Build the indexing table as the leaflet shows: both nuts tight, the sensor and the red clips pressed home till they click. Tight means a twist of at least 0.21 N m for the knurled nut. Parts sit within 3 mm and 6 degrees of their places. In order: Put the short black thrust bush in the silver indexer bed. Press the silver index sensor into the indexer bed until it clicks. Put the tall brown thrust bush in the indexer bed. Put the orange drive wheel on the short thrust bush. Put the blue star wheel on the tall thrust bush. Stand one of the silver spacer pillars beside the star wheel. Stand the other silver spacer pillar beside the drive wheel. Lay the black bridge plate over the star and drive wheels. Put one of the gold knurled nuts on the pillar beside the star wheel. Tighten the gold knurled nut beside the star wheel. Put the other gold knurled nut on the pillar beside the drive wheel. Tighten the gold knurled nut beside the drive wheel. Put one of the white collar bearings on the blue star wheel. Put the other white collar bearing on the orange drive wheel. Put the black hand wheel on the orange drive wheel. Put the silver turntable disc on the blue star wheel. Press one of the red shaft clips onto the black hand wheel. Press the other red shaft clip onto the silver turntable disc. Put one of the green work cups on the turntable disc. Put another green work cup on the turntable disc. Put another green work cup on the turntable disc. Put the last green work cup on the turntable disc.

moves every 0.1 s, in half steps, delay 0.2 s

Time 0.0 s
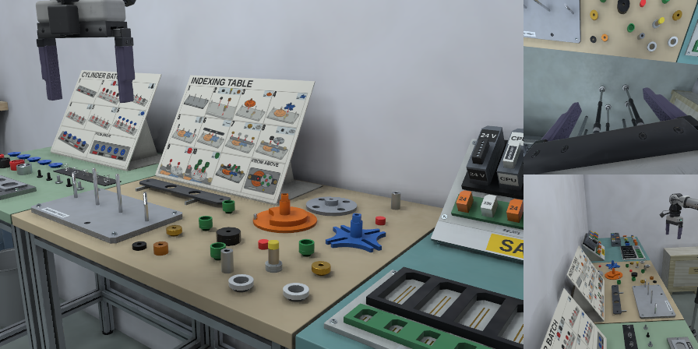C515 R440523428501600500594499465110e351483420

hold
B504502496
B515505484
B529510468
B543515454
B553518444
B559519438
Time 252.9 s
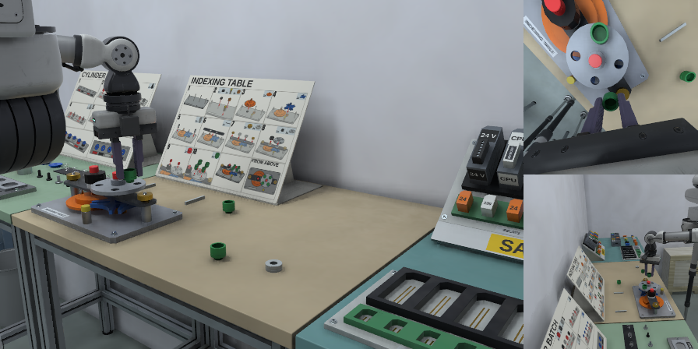C515 R432569494502600500587498549026e355500445

hold
R498504501
R500500500
hold
hold
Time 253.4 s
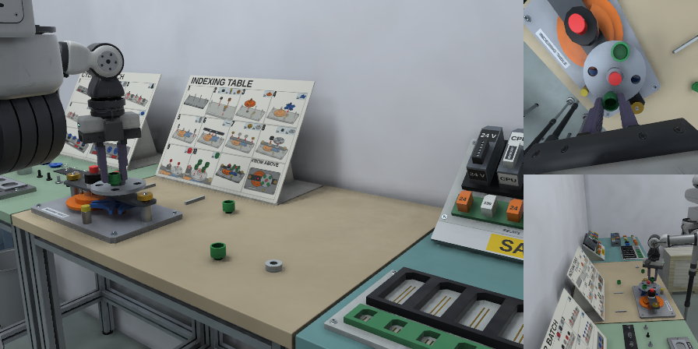C515 R425571497501600501587499549026e353502442

R500504500
R500508500
R500512500
R502512499
R502510499
R500506500
R500506500
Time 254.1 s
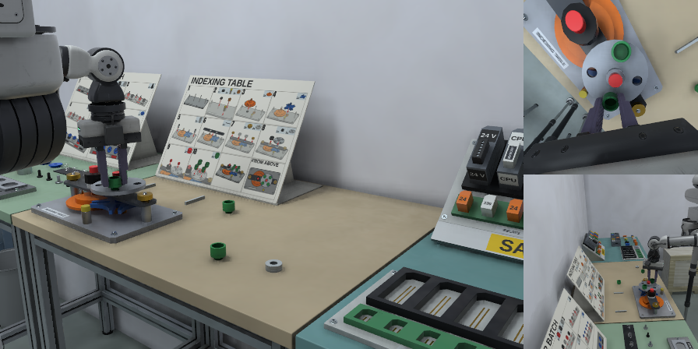C515 R425574497501600501587499549026e353503443

R500508500
hold
hold
hold
R500500500501500502510
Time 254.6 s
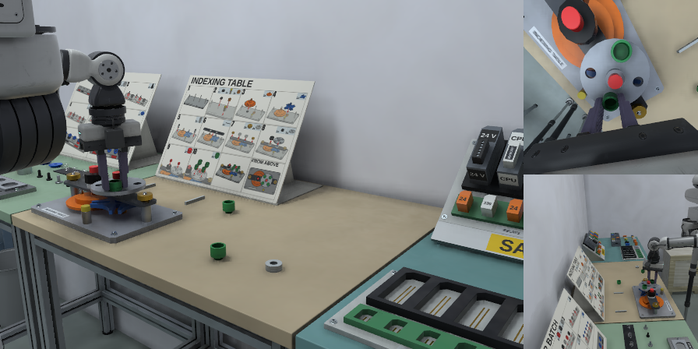C515 R425575497501600501587499549026e353504443

hold
hold
hold
hold
hold
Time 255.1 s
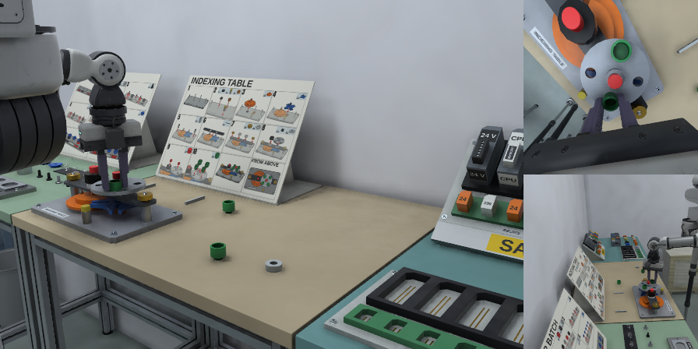C515 R425575497501600501587499549033e353504443

hold
R500488500
R502472499
R521464484
R548468462499500498507
R569484444
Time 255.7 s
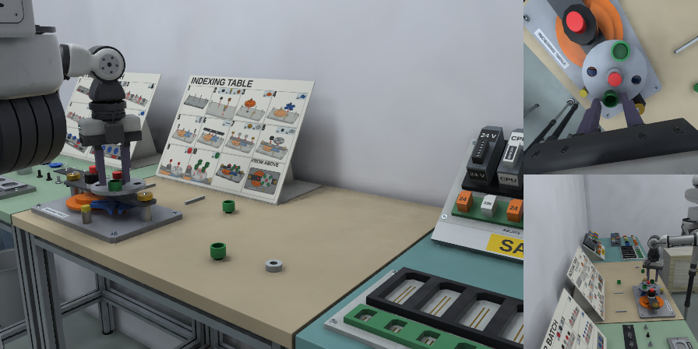C515 R425571497501600501587499549036e353502443

R579500436
R584514433
R584520433
R583522431
R584520433
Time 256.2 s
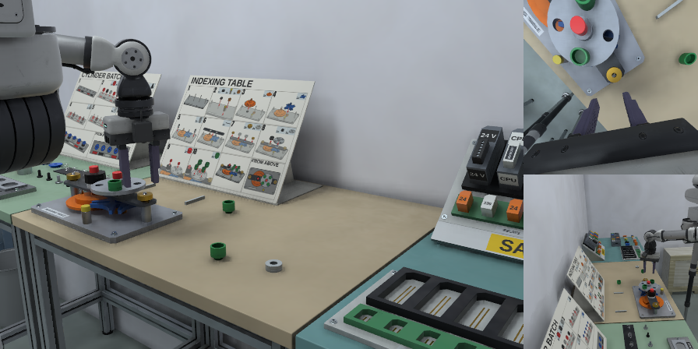C515 R444570482501600501587499549043e358498448

R584522433
R584522433
R583524431
R580528433
R569532444
